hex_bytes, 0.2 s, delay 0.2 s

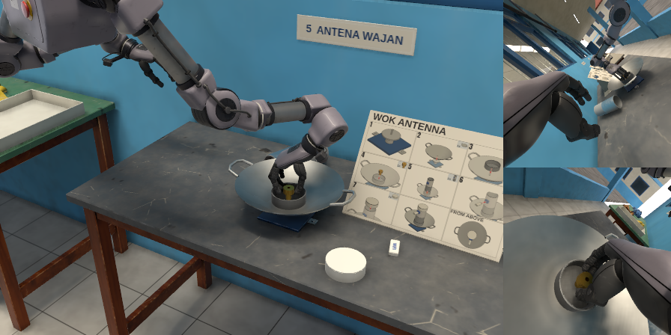R 85 776 1272, 0 100 1, -97 -1 25, 35, tips 15 21 124, 23 72 125, 5 72 125, -13 72 122, -33 73 110. L -279 573 1609, 54 84 -5, -73 50 46, 49, tips 15 -15 124, 23 -79 125, 5 -79 125, -14 -79 122, -35 -80 109. Base. Camera 1642, -1 49 87, 100 2 0

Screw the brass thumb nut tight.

8008008008007FC819BA88008268008007DA8008007DA80080D7DA80080D7DA8008008008008008008007A2800800800800800800800800800800800800800800800800800800
